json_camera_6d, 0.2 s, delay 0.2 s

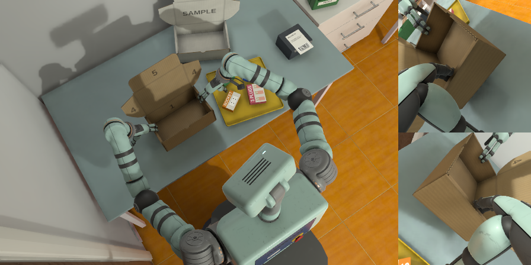R 63 -156 1489, 11 32 94, -93 36 -1, 81, tips 13 -14 101, 20 100 98, 5 100 102. L -225 22 1450, -6 40 92, -82 51 -27, 81, tips 13 14 102, 18 -101 98, 4 -100 101. Base. Camera 2256, -2 -34 -94
{"right": {"position": [0.063, -0.156, 1.489], "rotation": [0.339, 0.880, -0.334, -0.934, 0.356, -0.010], "gripper": 0.081, "thumb": [0.013, -0.014, 0.101], "index": [0.020, 0.100, 0.098], "middle": [0.005, 0.100, 0.102]}, "left": {"position": [-0.225, 0.022, 1.450], "rotation": [0.575, 0.763, -0.295, -0.816, 0.511, -0.270], "gripper": 0.081, "thumb": [0.013, 0.014, 0.102], "index": [0.018, -0.101, 0.098], "middle": [0.004, -0.100, 0.101]}, "base": [0.000, 0.000, 0.000]}

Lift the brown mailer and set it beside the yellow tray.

{"right": {"position": [0.066, -0.155, 1.482], "rotation": [0.265, 0.902, -0.341, -0.958, 0.286, 0.012], "gripper": 0.080, "thumb": [0.013, -0.015, 0.100], "index": [0.017, 0.080, 0.105], "middle": [0.003, 0.091, 0.103]}, "left": {"position": [-0.238, 0.029, 1.448], "rotation": [0.573, 0.764, -0.296, -0.818, 0.511, -0.264], "gripper": 0.081, "thumb": [0.012, 0.014, 0.102], "index": [0.018, -0.079, 0.106], "middle": [0.003, -0.089, 0.104]}, "base": [0.000, 0.000, 0.000]}
